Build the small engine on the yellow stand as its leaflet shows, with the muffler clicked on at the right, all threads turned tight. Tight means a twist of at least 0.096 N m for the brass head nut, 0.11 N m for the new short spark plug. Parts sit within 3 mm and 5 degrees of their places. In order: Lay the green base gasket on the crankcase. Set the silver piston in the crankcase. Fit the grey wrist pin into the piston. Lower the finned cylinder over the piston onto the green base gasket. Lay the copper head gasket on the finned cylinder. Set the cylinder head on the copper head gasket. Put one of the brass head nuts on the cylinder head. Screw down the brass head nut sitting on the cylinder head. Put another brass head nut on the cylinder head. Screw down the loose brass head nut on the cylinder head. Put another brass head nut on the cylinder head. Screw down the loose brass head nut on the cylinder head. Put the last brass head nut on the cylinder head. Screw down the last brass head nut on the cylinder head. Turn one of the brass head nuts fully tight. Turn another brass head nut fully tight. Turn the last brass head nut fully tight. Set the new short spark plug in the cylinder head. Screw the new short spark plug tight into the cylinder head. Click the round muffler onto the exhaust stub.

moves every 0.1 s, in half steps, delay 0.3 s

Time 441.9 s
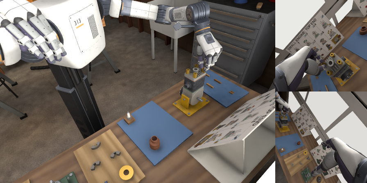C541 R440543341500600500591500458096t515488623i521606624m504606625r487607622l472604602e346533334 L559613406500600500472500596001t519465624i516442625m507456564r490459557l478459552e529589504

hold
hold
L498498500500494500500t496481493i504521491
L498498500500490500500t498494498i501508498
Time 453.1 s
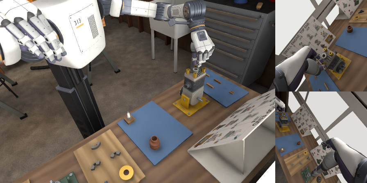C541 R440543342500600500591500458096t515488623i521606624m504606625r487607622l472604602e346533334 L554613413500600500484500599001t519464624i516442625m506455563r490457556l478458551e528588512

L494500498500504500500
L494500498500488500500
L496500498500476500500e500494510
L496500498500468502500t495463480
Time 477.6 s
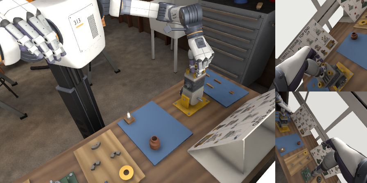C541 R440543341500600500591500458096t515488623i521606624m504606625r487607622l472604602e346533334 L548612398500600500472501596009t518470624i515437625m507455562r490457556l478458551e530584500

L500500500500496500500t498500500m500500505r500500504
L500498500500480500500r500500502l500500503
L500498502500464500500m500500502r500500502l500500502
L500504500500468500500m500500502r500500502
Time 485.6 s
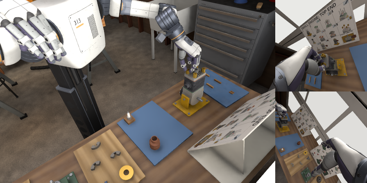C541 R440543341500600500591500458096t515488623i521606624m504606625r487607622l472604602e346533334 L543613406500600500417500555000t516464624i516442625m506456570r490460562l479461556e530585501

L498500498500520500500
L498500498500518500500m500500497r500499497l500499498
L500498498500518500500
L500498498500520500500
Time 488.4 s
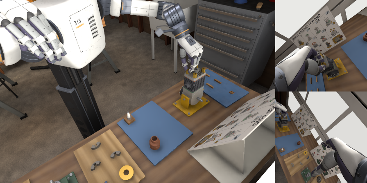C541 R440543342500600500591500458096t515488623i521606624m504606625r487607622l472604602e346533334 L542613406499600499435500576000t514465624i524444625m507455563r490458556l478458551e530584506

L502494502
Li499499500m500500502r500501502l500501501
Li499499500m500501505r501503503l501502505
Lm500501504r500501506l500501503
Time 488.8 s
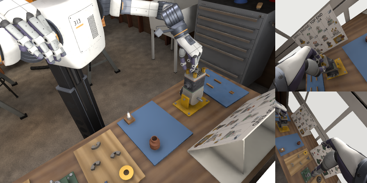C541 R440543341500600500591500458096t515488623i521606624m504606625r487607622l472604602e346533334 L542612406500600500433500574008t515470624i516438625m507455563r490458556l478458551e530584505

Lm500501507r500501504l501502505
L500500500500502500500l500500503
L500498500500516500500m499500505r500500502l500500502
L500498500500528500500r500500502l500500502
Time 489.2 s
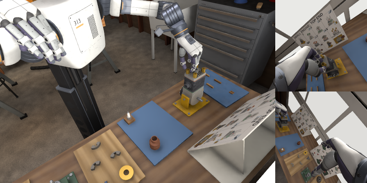C541 R440543341500600500591500458096t515488623i521606624m504606625r487607622l472604602e346533334 L542612406500600500433500574009t515471624i515436625m507457569r490460561l478460555e530584505

L500504500498526500500m500499502r500500502
L500510500498514500500r500500502
L500510502m500500501r500500502l501500501
Lr500500502
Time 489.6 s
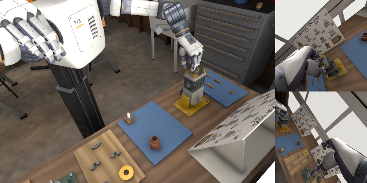C541 R440543341500600500591500458096t515488623i521606624m504606625r487607622l472604602e346533334 L542612406500600500445500583009t515471624i515436625m506456574r490460564l478460558e530584507

L500500500l501501501
hold
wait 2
Lt500496500i501504500
L500500498502502500500
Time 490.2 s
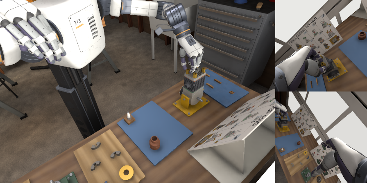C541 R440543341500600500591500458096t515488623i521606624m504606625r487607622l472604602e346533334 L542613406500600500445500584009t515471624i515436625m506457574r490460566l479461560e530584508

Lt500496500
Lt500496500i500504500
Lt500501500
Lt500499500i499500500
L500500500500506500500t501484495i502514495m500500498r500500499l500500499
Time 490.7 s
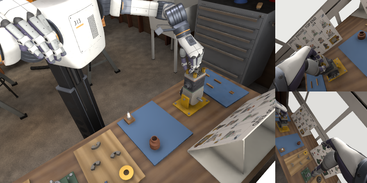C541 R440543341500600500591500458096t515488623i521606624m504606625r487607622l472604602e346533334 L542613406500600500446499584004t515467624i516440625m506457574r490460566l479461560e530584507

L500500500498514500500t503469487i505528486m500500497r500500497l500500497
L500500500498518500500t505461479i508536478m500500497l501500497
L500500500500518500500m500500497r500500497
L500500500500520500500t504462479i507536478m500500497r500500497l501499497
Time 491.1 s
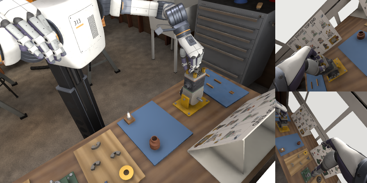C541 R440543341500600500591500458096t515488623i521606624m504606625r487607622l472604602e346533334 L542613406500600500451500587001t516465624i516442625m506457572r490460564l479461558e530584508

L500500498500520500500m500500497e500494506
L500500498500518500500m500500497r500500497l500500498
L498500498500518500500m500500497r500499497l500500498
L498500498500520500500
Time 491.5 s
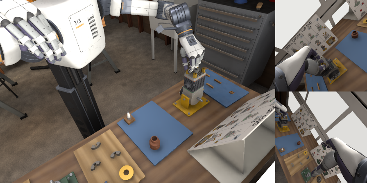C541 R440543342500600500591500458096t515488623i521606624m504606625r487607622l472604602e346533334 L542613406500600500462500592000t517464624i516442625m506456569r490460561l479460555e530584509

L498500498500520500500t501463480m500500497r500499498l500499498
L498500498500520500500
L496500498500518500500
L496500498500520500500m500499498r500499499l500499499
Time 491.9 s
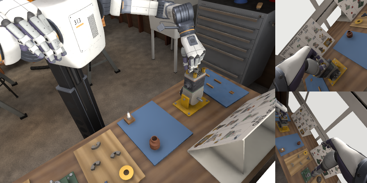C541 R440543342500600500591500458096t515488623i521606624m504606625r487607622l472604602e346533334 L543613406500600500474500597000t519464624i516442625m506456566r490459558l479460553e530583509

L496500498500520502500
L496500498500520502500
L496500500500520500500t498463480r499499499
L496500500500520500500
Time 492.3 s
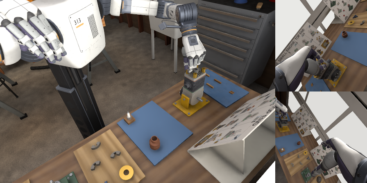C541 R440543342500600500591500458096t515488623i521606624m504606625r487607622l472604602e346533334 L543613406500600500487500599001t520464624i516442625m506455563r490459557l478459551e530583509

L496500500500520500500
L496500500500520500500t497463480i508537477r500499499
L500500500500518500500
Li506531480
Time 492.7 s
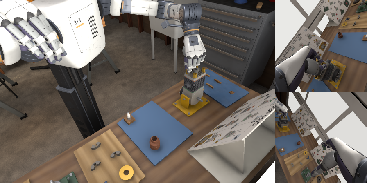C541 R440543341500600500591500458096t515488623i521606624m504606625r487607622l472604602e346533334 L541613406499600500503500600000t519463623i517446624m506455563r490458556l478459551e530584508

Lt503465480i505526483
L516500498500486500500
L516500498500472498500t498503501i498493504m500501512r500503510l501502509e502490510
L516500498500464498500i498494504e502488512
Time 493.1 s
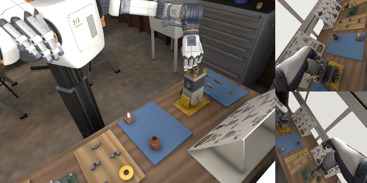C541 R439543342500600500591500458096t515488623i521606624m504606625r487607622l472604602e346533334 L540613406499600500510500600000t517461623i518452621m506455563r490457556l478459551e530584507

L518502498500466498500
L518504498500476500500i499497502
Lt500485496i500504498m500500499l500500499
Lt502470488i503517490m500500497r500500498l500500497
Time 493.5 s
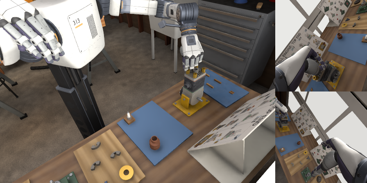C541 R439543342500600500591500458096t515488623i521606624m504606625r487607622l472604602e346533334 L540612406500600500490500599000t516465624i518453623m507456574r490460565l479461560e530583509

Lt505458477i506528479r500500497
Lt505460478i506527481m500500497r500500498l501500498
L518504502500492498500t503470486i503517489m500500499l501500500
L518504502500488498500t501490496i500497499m500500502r500500502l500500502
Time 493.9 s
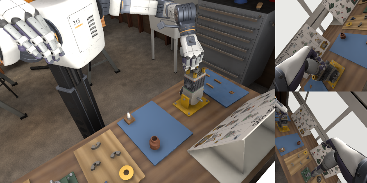C541 R439543342500600500591500458096t515488623i521606624m504606625r487607622l472604602e346533334 L540612405499600500486500599000t516463624i518455622m507456572r490460563l479461557e530583509

L518502502500488498500t499505500i497483503m500500503
L518500502502490498500t499507500i497482504m500500503r500500502l500500502
L518498500i497482505
L518496500500496498500i496481505
